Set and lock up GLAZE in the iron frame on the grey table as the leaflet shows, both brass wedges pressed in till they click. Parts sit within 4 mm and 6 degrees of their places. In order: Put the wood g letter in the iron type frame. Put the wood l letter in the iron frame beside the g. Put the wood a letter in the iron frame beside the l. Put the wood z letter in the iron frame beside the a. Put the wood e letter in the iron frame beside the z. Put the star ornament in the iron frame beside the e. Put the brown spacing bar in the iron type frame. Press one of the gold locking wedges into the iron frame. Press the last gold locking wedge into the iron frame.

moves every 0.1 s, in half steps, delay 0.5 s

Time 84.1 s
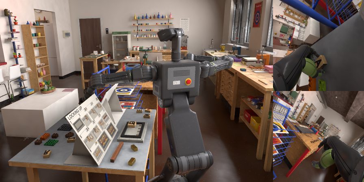C515 R585582742480587546470450581037t515511624i515582626m506544574r490540566l478540559e677561685 L380656691463593492530503405032t515486624i515421625m506457574r490460566l479461560e429578606

Lt501489497i502512497m500500497r500500497l500500497
Lt501483496i502517496l501500497
Lm500500497r500500497
Lt501483496i502517495m500500497r500500497l501499497
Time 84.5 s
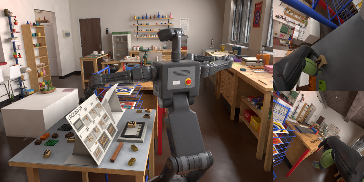C515 R585582742480587546470450581037t515511624i515582626m506544574r490540566l478540559e677561685 L381656691463593492530503405021t515479625i515428626m506457574r490460566l479461560e430578606

Lm500500497r500500497
Lm500500497r500500497l500500498
L497500497m500500497r500500497l500500498
L497484497
L499462499i502516496m500500497r500499497l500499498
L501436496
L503416494
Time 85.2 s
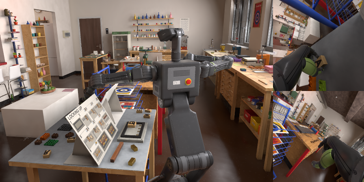C515 R585582742480587546470450581037t515511624i515582626m506544574r490540566l478540559e677561685 L380656691463593492530503405019t515477624i516431625m506457569r491460561l479460555e430578606

L508402489m500499498r499499499l500499499
L512394484
L514390483
L515388484m500499499r500498499
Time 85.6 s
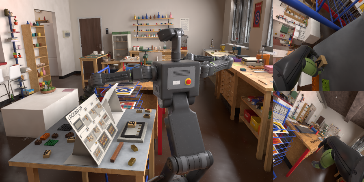C515 R585582742480587546470450581037t515511624i515582626m506544574r490540566l478540559e677561685 L381650691463593492530503405019t515477624i516431625m506457565r491460558l479460552e429576605

L520390486499502499500
L522390486
L528392488
L534394491
